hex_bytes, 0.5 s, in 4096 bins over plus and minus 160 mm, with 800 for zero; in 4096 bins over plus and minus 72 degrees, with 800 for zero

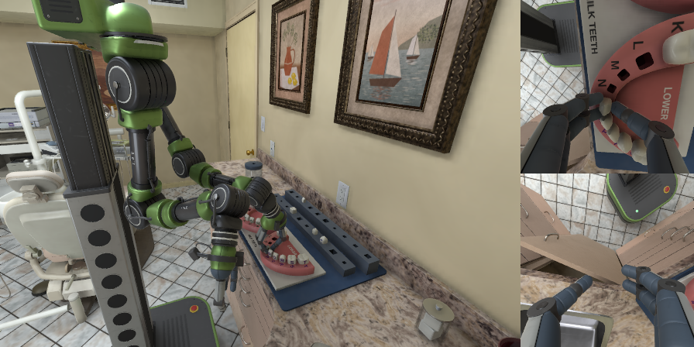R -79 504 446, 0 100 0, 12 0 99, 41, tips 0 -29 146, 12 28 146, -12 28 147. L 39 571 710, -11 99 0, 97 10 24, 8, tips 0 13 143, 12 -14 146, -12 -12 145. Base. Camera 634, 0 37 93, 100 -1 0

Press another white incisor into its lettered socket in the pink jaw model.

75491B7F47FF8047D4AD780080080080080080080080080096D83451D7F57E472999C80090681F8007078088006DB810800800800
